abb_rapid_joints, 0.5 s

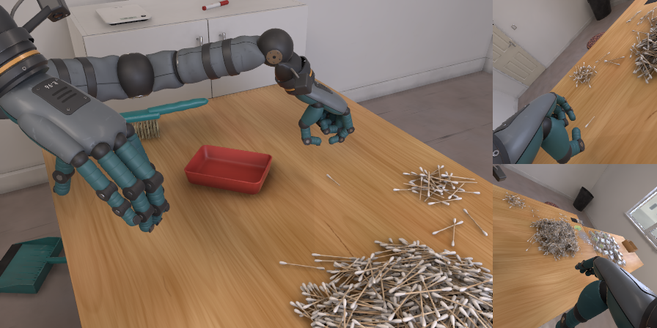R joints 132 7 -93 103 -86 86 -85, 375 74 244, 0 0 -100, 100 0 0, 96, tips 15 -12 123, 21 106 124, 4 106 125, -13 107 122, -28 104 102. L joints 67 59 -45 57 54 -70 21, 545 510 85, -1 -2 -100, -86 -50 2, 6, tips 17 -31 106, 18 -61 107, 6 -43 74, -10 -40 66, -21 -39 59. Torso joints 553. Camera 629 -227 524, -26 79 -55, 95 31 -1
T_ROB_R: MoveAbsJ [132.4,7.2,-93.4,102.8,-85.5,86.2,-84.6], vmax, fine, tool0;
T_ROB_R: g_MoveTo 96.0;
T_ROB_R: Set_thumb [14.9,-12.0,123.1];
T_ROB_R: Set_index [21.1,105.6,124.2];
T_ROB_R: Set_middle [3.9,106.3,125.3];
T_ROB_R: Set_ring [-12.6,106.7,121.6];
T_ROB_R: Set_little [-28.2,104.3,102.2];
T_ROB_L: MoveAbsJ [67.3,59.3,-44.6,57.2,53.7,-70.5,21.0], vmax, fine, tool0;
T_ROB_L: g_MoveTo 6.0;
T_ROB_L: Set_thumb [17.4,-30.8,105.8];
T_ROB_L: Set_index [18.5,-60.5,106.8];
T_ROB_L: Set_middle [6.1,-43.2,73.7];
T_ROB_L: Set_ring [-10.2,-40.2,65.5];
T_ROB_L: Set_little [-21.1,-39.2,59.1];
Set_torso [553.2];

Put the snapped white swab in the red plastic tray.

T_ROB_R: MoveAbsJ [132.5,7.1,-93.3,102.8,-85.4,86.2,-84.6], vmax, fine, tool0;
T_ROB_L: MoveAbsJ [68.2,52.1,-46.5,45.6,46.5,-64.6,26.1], vmax, fine, tool0;
T_ROB_L: g_MoveTo 6.3;
T_ROB_L: Set_thumb [17.5,-31.6,106.5];
T_ROB_L: Set_index [17.6,-62.7,108.3];
T_ROB_L: Set_middle [6.0,-43.8,73.5];
T_ROB_L: Set_ring [-9.9,-40.2,66.2];
T_ROB_L: Set_little [-20.5,-39.2,59.5];
